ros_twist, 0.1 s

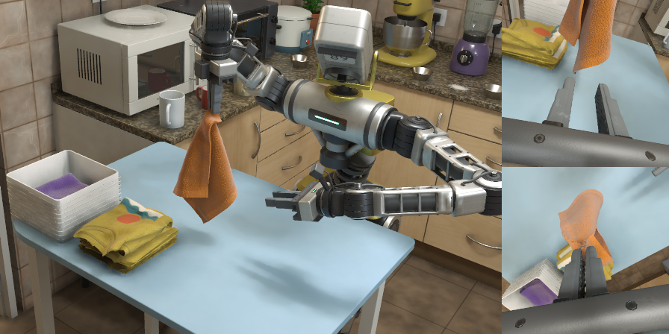R 451 -109 350, -1 0 -100, 33 94 0, 4. L 428 64 165, 13 -95 -28, -99 -13 1, 26. Base. Camera 1507 774 906, -72 -52 -46, -61 79 6

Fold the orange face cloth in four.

right_twist: {linear: {x: 0.002, y: 0.014, z: 0.000}, angular: {x: 0.01, y: 0.00, z: 0.69}}
right_gripper: {position: 0.004}
left_twist: {linear: {x: 0.010, y: -0.021, z: 0.000}, angular: {x: -0.08, y: -0.02, z: -0.04}}
left_gripper: {position: 0.026}
cmd_vel: {linear: {x: 0.000, y: 0.000}, angular: {z: 0.00}}
